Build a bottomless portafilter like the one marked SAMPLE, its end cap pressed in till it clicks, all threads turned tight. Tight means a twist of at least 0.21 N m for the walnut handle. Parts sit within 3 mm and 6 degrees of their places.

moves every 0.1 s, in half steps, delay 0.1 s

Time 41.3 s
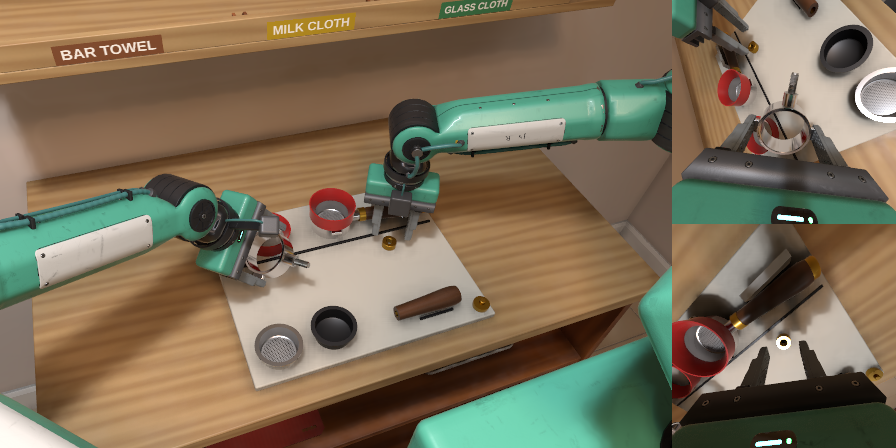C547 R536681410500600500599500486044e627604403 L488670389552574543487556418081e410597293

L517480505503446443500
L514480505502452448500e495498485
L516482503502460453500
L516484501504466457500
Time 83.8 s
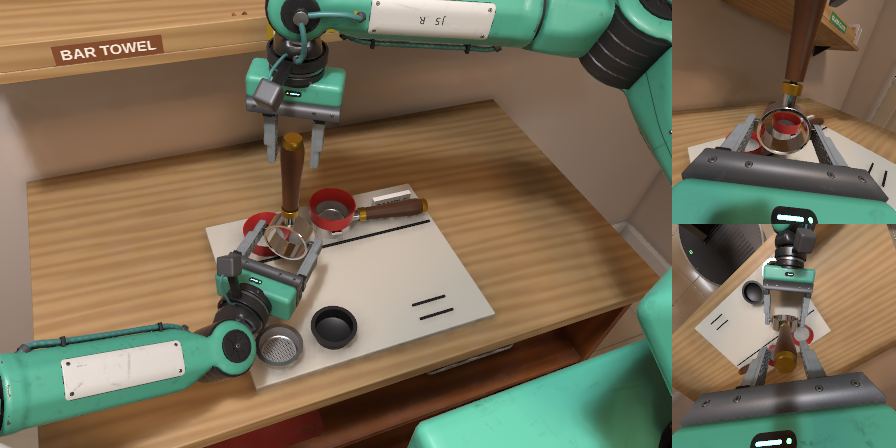C547 R494626390499600497402498479045e588574393 L494661391535500594594500465081e409617290

R503498497501394501500
R501498499503394503500
R503498500502394504500
R504498498500394503500
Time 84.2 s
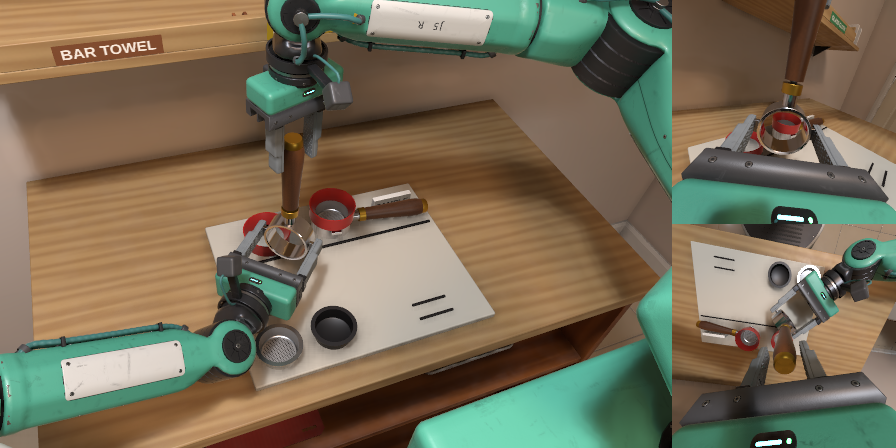C547 R494626390499600498439498421045e588578394 L494661391535500594594500465081e409617290

R504498498500394503500
R503498497500394503500
R503498500500392503500
R501498499500394503500
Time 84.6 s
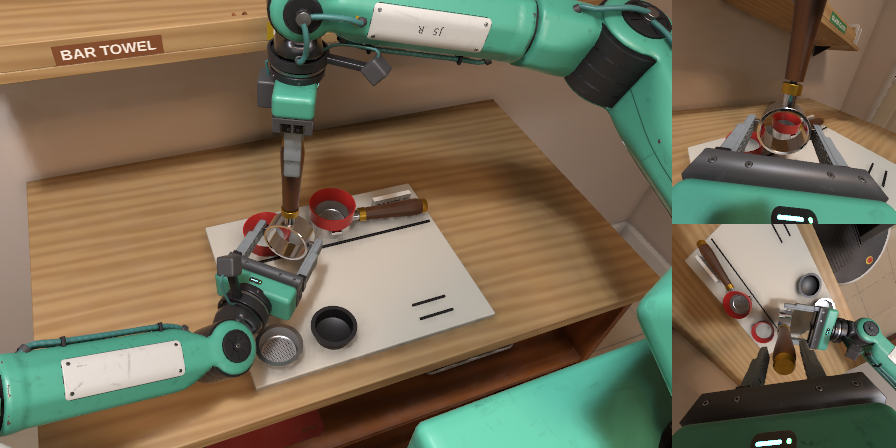C547 R494626390499600498517498402045e587583395 L494661391535500594594500465081e409617290

R503498497503396503500
R503498497502394504500
R504500498500394503500
R504498501501396501500
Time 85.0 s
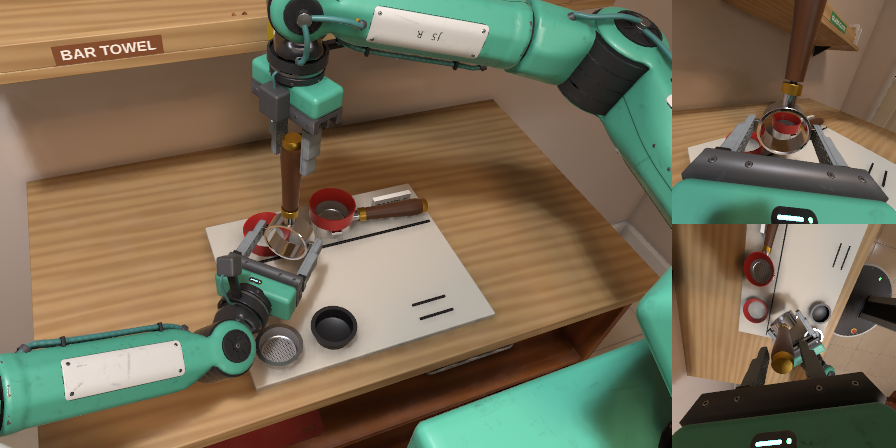C547 R494626389498600498584500445045e587586396 L494661391535500594594500465081e409617290

R503498500501394501500
R503498497500394503500e494508500
R503498497500396503500
R504498498500394503500
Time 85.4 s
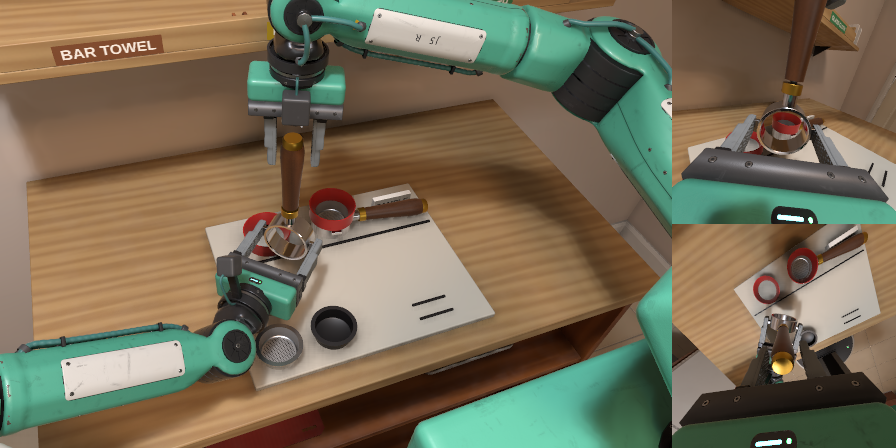C547 R494626390499600498597502523045e586588396 L494661391535500594594500465081e409617290

R504498498500394503500
R503498500501396501500
R501498499503396503500
R503498497500412503500
